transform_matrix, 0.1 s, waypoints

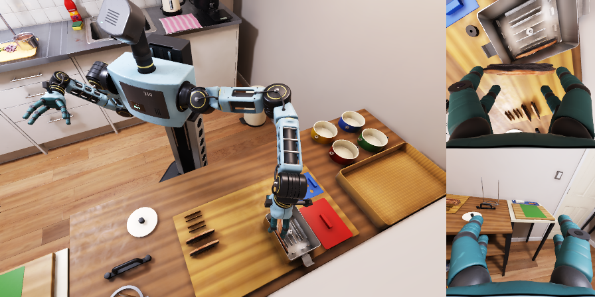R 306 -352 1092, 86 50 -14, 52 -83 19, 112, tips 19 -66 131, 19 66 131, -19 66 131, -19 -66 131. L 329 606 975, 1 -1 -100, 94 35 0, 111, tips 19 63 131, 19 -65 131, -19 -44 134, -19 44 134. Base. Camera 646 543 1706, -57 -22 -79, -36 93 -1
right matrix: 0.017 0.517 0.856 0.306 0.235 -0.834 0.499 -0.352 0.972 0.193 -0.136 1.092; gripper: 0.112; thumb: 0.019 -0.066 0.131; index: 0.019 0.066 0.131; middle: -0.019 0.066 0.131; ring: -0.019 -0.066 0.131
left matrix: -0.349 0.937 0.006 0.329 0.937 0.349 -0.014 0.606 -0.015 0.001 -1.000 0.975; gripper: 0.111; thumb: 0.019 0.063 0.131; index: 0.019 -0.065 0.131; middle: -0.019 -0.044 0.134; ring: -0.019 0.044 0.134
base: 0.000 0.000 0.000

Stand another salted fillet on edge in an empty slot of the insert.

right matrix: 0.017 0.516 0.856 0.306 0.235 -0.835 0.498 -0.352 0.972 0.193 -0.135 1.091
left matrix: -0.507 0.862 0.000 0.315 0.862 0.507 -0.003 0.651 -0.003 -0.002 -1.000 0.974; gripper: 0.098; thumb: 0.019 0.053 0.133; index: 0.019 -0.047 0.134; middle: -0.019 -0.043 0.134
